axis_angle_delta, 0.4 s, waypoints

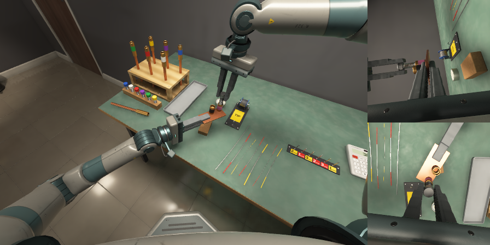R 561 -183 198, -1 2 -100, 71 70 0, 23. L 520 -121 115, 39 -92 -1, -1 1 -100, 6. Camera 131 -5 580, 62 -4 -78, -6 -100 0

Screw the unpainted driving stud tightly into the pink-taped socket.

right position: 0.0 0.0 0.1; rotation: 0.00 0.02 -1.00 59.2; gripper: 0.0
left position: 0.0 0.1 0.1; rotation: -0.85 -0.52 0.10 0.8; gripper: 0.0
